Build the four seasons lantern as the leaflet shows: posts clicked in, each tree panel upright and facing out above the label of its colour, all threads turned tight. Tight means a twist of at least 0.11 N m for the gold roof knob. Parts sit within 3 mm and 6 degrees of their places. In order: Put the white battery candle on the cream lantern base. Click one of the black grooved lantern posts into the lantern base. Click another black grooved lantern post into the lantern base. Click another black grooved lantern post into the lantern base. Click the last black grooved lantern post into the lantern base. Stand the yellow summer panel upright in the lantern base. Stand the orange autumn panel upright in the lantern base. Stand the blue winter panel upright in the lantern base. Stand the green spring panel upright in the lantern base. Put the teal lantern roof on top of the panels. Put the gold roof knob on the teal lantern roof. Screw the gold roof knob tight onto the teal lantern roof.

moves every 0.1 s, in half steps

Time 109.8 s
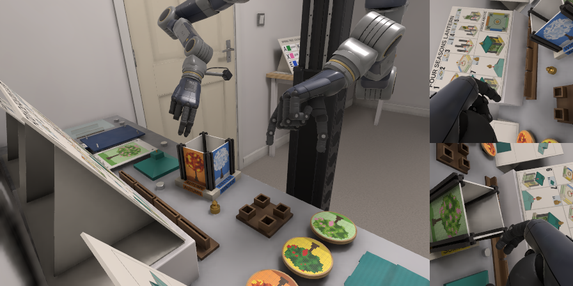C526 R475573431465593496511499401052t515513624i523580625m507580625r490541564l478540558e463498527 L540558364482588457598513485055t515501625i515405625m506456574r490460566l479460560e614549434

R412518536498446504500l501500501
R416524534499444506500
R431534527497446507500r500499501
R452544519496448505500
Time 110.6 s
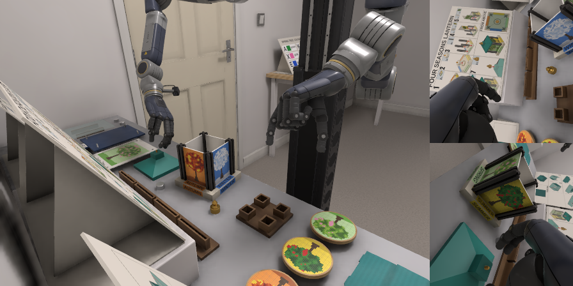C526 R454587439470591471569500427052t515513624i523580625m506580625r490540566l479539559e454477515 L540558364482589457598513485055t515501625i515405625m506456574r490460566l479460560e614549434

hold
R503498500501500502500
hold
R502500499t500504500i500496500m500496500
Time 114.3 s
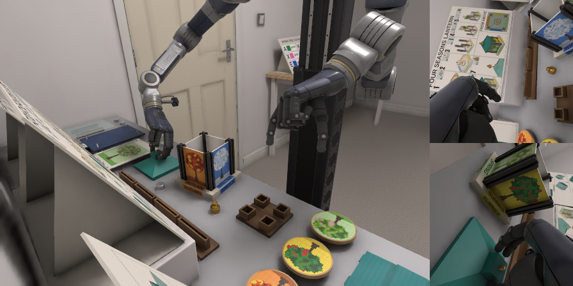C526 R453596437470591471569500428039t515519624i523573625m506574625r490540566l479539559e476516532 L540558364482588457598513485055t515501625i515405625m506456574r490460566l479460560e614549434

R502500499i500495500m500496500
Rt500503500i500495500m500496500
R503500500t500503500m500496500
Rt500503500i500495500m500496500
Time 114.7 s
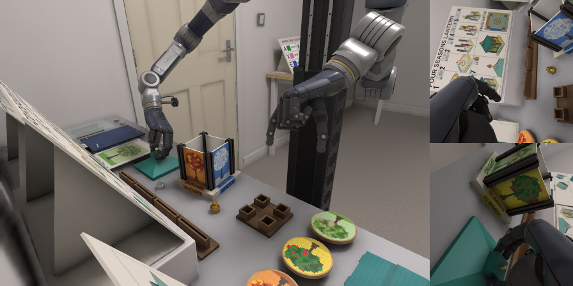C526 R453597437470591471570500428031t515522624i523568625m506569625r490540566l479539559e477517532 L540558364482589457598513485055t515501625i515405625m506456574r490460566l479460560e614549434

Rt500500501i500495500m500496500
Rt500498500i501500500m500496500
Rt500499500i500501500m500495500
Rt500502500i500499500m500501500
Rt501510499i499495499m500498499r500500499
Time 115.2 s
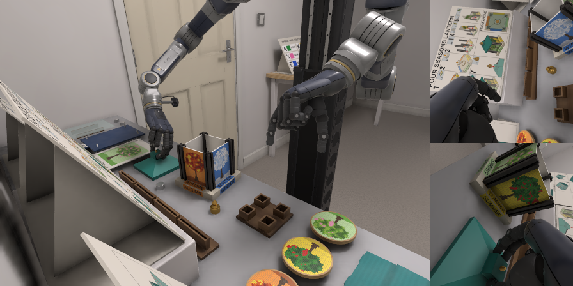C526 R453596437470591471570500428031t515520625i524567626m506565625r490540566l479539559e477517532 L540558364482589457598513485055t515501625i515405625m506456574r490460566l479460560e614549434

Rt501517497i499492498m500496498r500500497l500500498
R502496499t502519495i499490497m499492497e504504502
R503478500r500500497l501500497
R503454500i499489497m499491497r500500497
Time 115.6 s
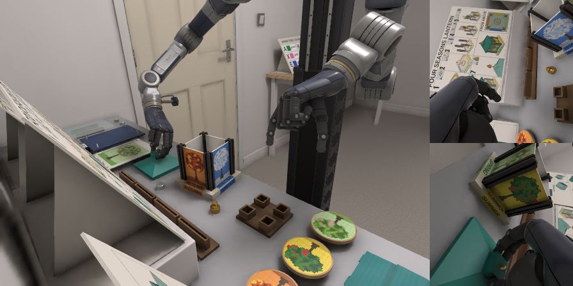C526 R453595437470591471570500428027t515524624i524566625m506566625r490540564l479540557e477517532 L540558364482589457598513485055t515501625i515405625m506456574r490460566l479460560e614550434

R500428500500496500500t501517496r500500497l501501498
R502408499500494500500r500500497l500500498
R509398496500494500500
R520400490500494500500t501518496m500492497r500500497l500500498e485448513
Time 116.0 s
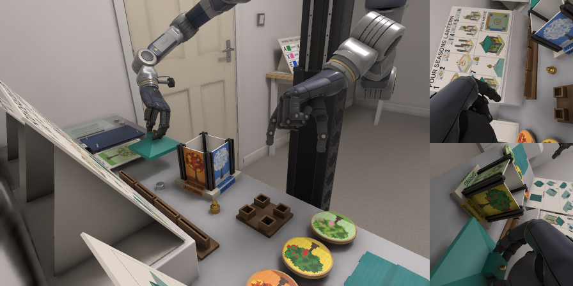C526 R453576437471591470572500431027t515523624i524565625m506565625r490540560l479540554e473505536 L540558364482588457598513485055t515501625i515405625m506456574r490460566l479460560e614550434

R542418477500494500500e483460500
R562438463500494500500
R578460454500494500500i498491497r500501498l500501498
R587478450498494501500
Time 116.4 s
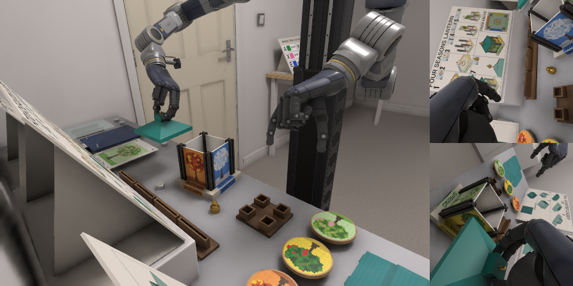C526 R465562429472591469575501434027t514523624i524565625m506565625r490540558l479540553e468497534 L540558364482588457598513485055t515501625i515405625m506456574r490460566l479460560e614549434

R592486446498494501500e461488452
R590488447500494500500t502518496r499501499l500501499e458496439
R589488449500496500500e463506431
R585490454500496500500
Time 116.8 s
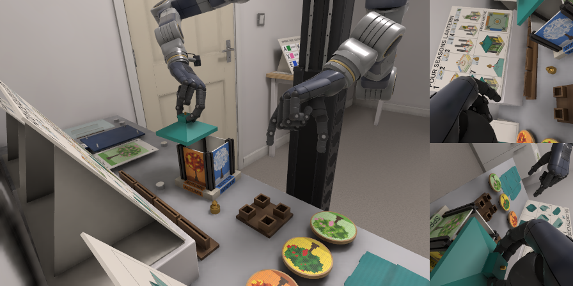C526 R484560417473591468578501437027t515523624i523565625m506565625r490541556l478542551e459496521 L540558364482588457598513485055t515501625i515405625m506456574r490460566l479460560e614549434

R566502465499496498500r500502499
R539512479499496498500e501540470
R519510492500498500500e506532488
Re503512498
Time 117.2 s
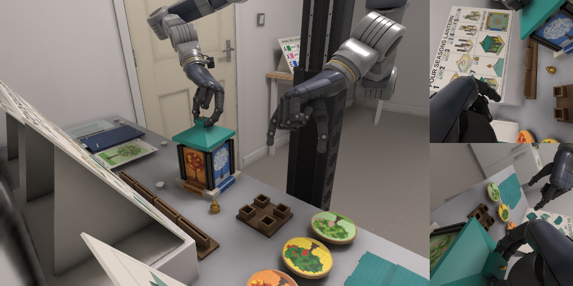C526 R494561411474591468580501439027t515523624i523565625m506565625r490543556l478542551e457503513 L540558364482589457598513485055t515501625i515405625m506456574r490460566l479460560e614549434

hold
hold
R502506503497502502500
R505514504494502502500
